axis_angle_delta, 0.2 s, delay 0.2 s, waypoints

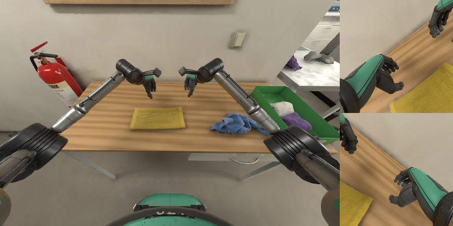R 625 -100 926, 3 12 -99, 99 13 5, 42, tips 15 19 124, 21 75 126, 4 75 125, -13 75 122, -28 78 109. L 612 96 925, 2 -13 -99, -99 14 -3, 41, tips 15 -19 124, 21 -75 125, 4 -75 125, -12 -75 122, -27 -78 109. Base. Head 0 43. Camera 126 2 1316, 66 0 -75, 0 -100 0

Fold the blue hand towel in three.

right position: 0.0 -0.1 0.0; rotation: 0.35 0.93 0.05 0.6; gripper: 4.2; thumb: 0.0 0.0 0.0; index: 0.0 -0.1 0.0; middle: 0.0 0.0 0.0; ring: 0.0 0.0 0.0; little: 0.0 0.0 0.0
left position: 0.0 -0.1 0.0; rotation: 1.00 -0.04 0.05 0.1; gripper: 4.1; thumb: 0.0 0.0 0.0; index: 0.0 0.1 0.0; middle: 0.0 0.0 0.0; ring: 0.0 0.1 0.0; little: 0.0 0.0 0.0
base: -0.1 -15.4 0.2
